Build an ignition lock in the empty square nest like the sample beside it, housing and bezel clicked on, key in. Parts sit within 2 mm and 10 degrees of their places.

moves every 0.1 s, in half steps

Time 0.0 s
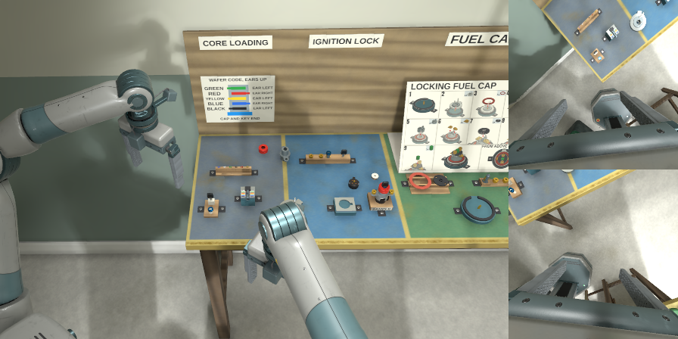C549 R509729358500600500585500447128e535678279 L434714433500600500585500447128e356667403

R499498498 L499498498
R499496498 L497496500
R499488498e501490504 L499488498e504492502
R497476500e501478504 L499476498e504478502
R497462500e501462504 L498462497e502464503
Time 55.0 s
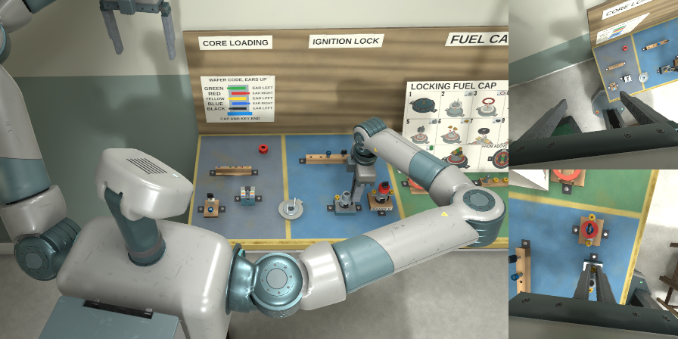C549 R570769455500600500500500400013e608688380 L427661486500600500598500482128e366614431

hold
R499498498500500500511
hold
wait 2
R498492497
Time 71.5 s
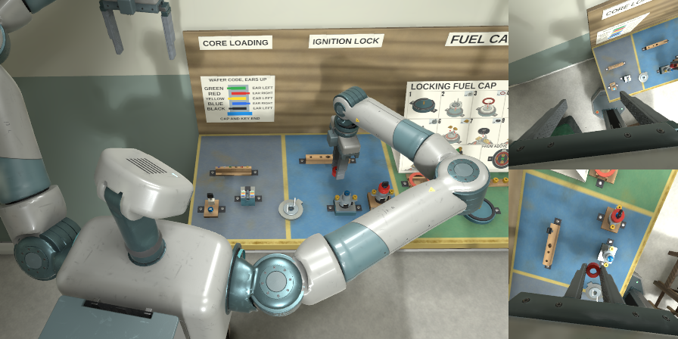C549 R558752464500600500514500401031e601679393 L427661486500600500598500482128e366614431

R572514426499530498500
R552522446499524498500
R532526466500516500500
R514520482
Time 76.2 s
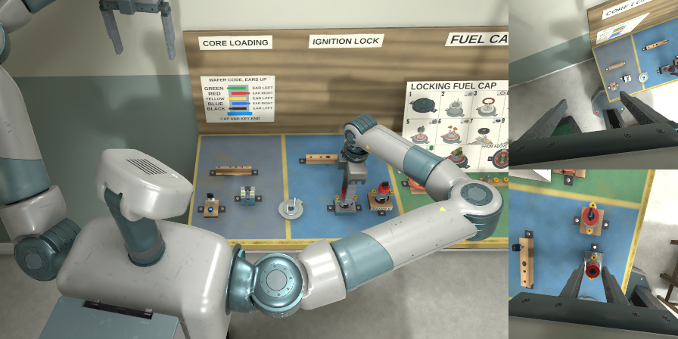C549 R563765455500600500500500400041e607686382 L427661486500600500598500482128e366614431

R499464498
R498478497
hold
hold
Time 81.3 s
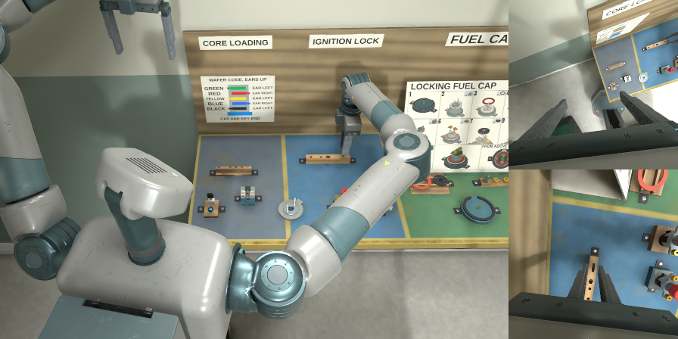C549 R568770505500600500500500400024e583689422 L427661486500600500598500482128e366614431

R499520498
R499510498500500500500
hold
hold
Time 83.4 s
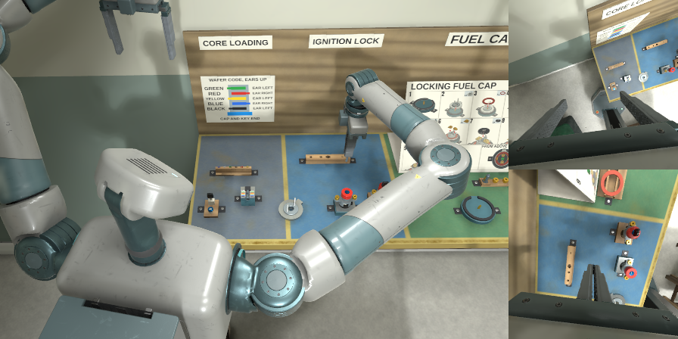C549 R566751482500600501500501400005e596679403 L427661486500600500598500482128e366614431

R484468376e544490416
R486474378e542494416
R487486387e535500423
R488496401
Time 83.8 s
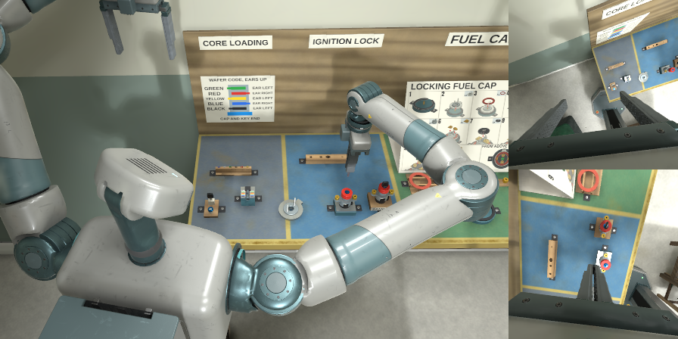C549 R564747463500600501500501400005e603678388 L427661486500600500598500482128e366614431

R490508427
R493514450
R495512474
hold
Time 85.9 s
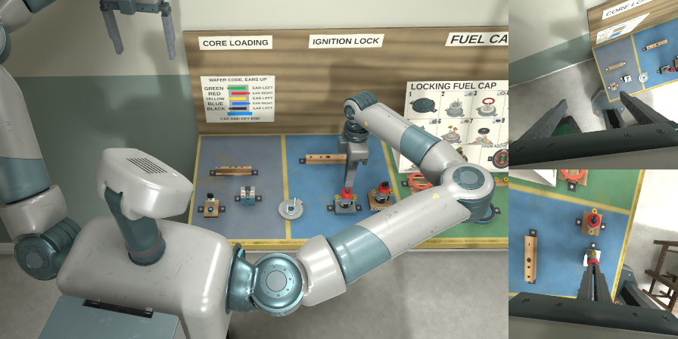C549 R563754456500600491502491400005e603681389 L428661486500600500598500482128e366614431

R499498488524500502500
R497500492516500501500
R496500495
hold
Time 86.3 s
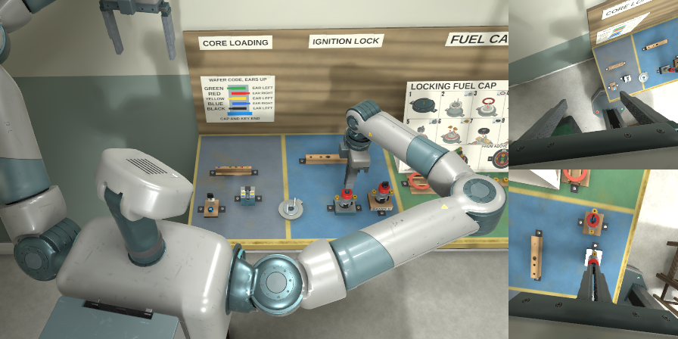C549 R563755455500600499502499400005e606681382 L427661486500600500598500482128e366614431

hold
hold
hold
hold
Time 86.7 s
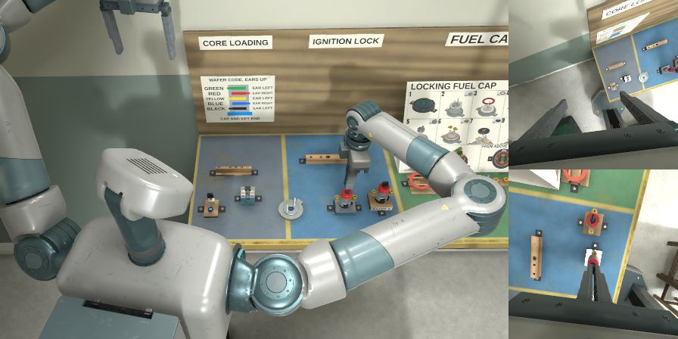C549 R563755455500600500502500400005e606682382 L428661486500600500598500482128e366614431

R499508498
R499518498
R499524498
R498524497
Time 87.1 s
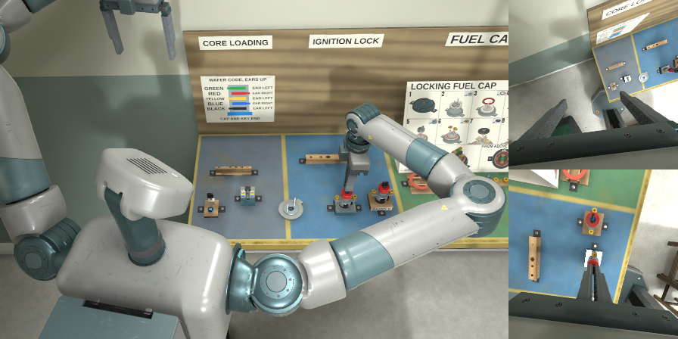C549 R563758455500600499502499400005e607683382 L427661486500600500598500482128e366614431

R496522498
R496516498502500499515
R497510500
hold
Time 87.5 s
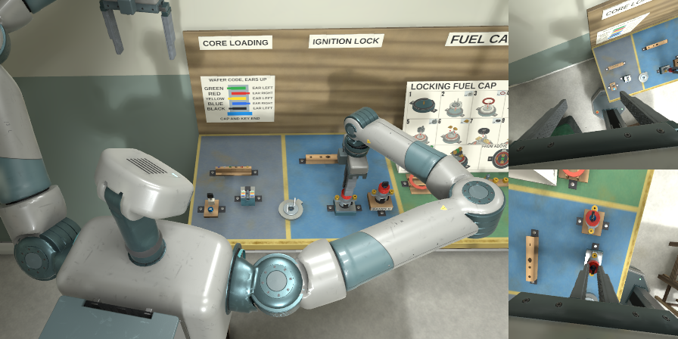C549 R563760455500600500502500400020e607684382 L428661486500600500598500482128e366614431

R499500498
hold
R499490498
R499480498
R499468498
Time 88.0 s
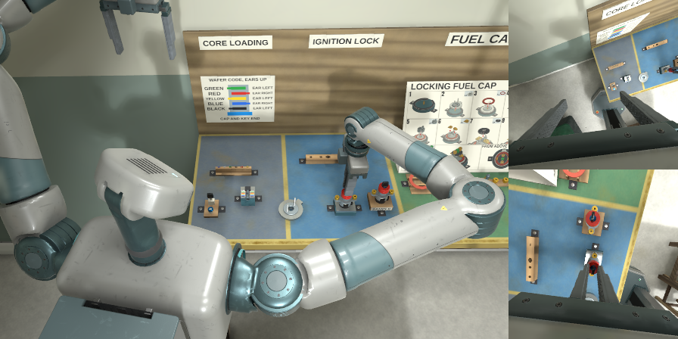C549 R563760455500600500502500400020e607684382 L428661486500600500598500482128e366614431

R498456497500500500540
R497440490500500500540
R497428482500500500540
R498422464500500500530e503474475
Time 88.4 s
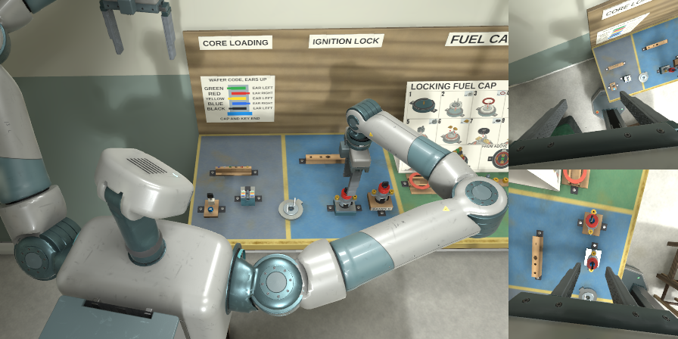C549 R563751454500600500502500400060e607681381 L428661486500600500598500482128e366614431

R498424451e506476465
R498432444
R497446447
R497462457
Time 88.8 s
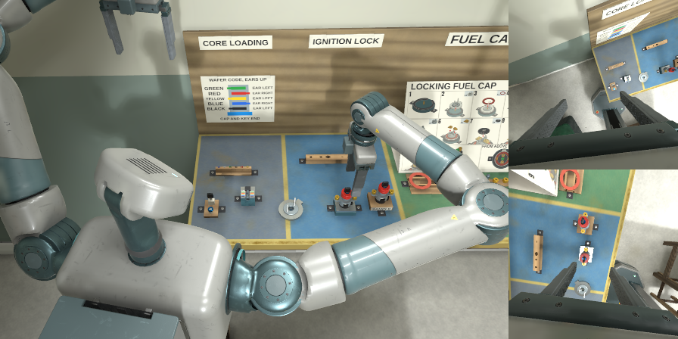C549 R563740446500600501502501400080e608678374 L427661486500600500598500482128e366614431

R497476470
R497486482
hold
hold
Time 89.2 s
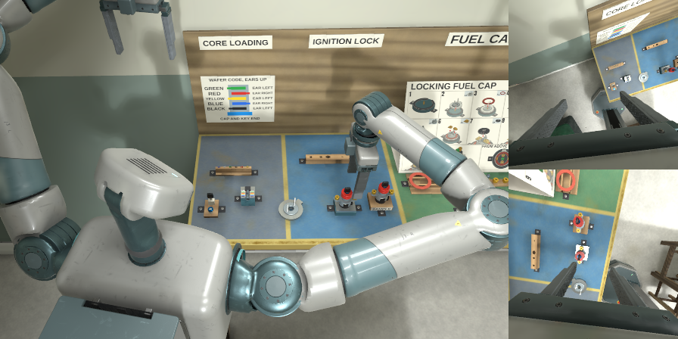C549 R563738442500600500502500400080e609678371 L427661486500600500598500482128e366614431

hold
hold
hold
hold
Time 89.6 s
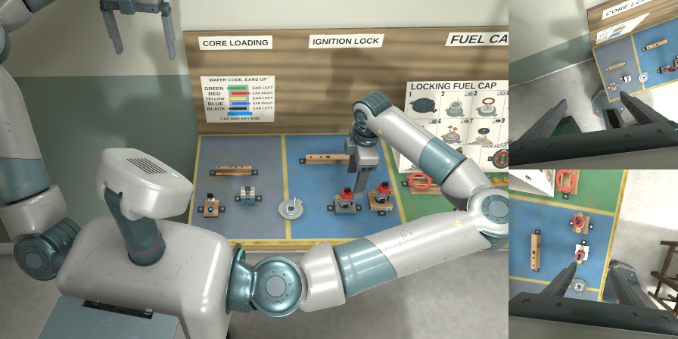C549 R563737442500600500502500400080e609678371 L428661486500600500598500482128e366614431

hold
hold
hold
hold
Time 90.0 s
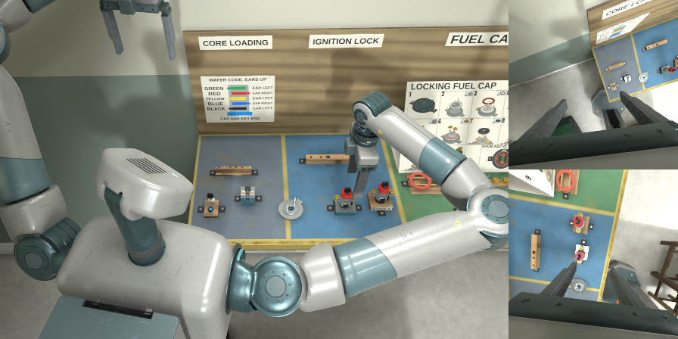C549 R563737442500600500502500400080e609678371 L428661486500600500598500482128e366614431

done
